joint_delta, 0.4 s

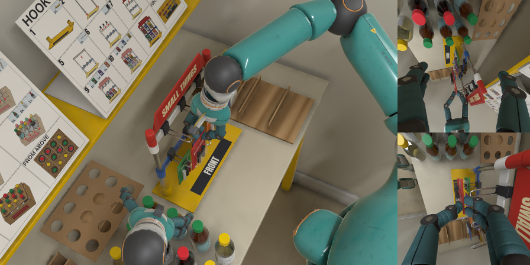R joints 112 60 -82 103 102 -81 67, 484 -117 296, 22 7 -97, 98 -2 21, 0, tips 0 -9 145, 12 6 146, -12 6 146. L joints 88 73 -60 116 -84 57 67, 481 94 303, 36 -54 -76, 93 12 35, 126, tips 0 75 145, 12 -74 147, -12 -74 147. Torso joints 481. Base. Camera 171 353 1208, 30 -44 -85, -88 -48 -6

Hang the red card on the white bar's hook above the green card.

R495492500477497500484501t500515493i500489495m500489495 L500500500499500500499500 B500500500
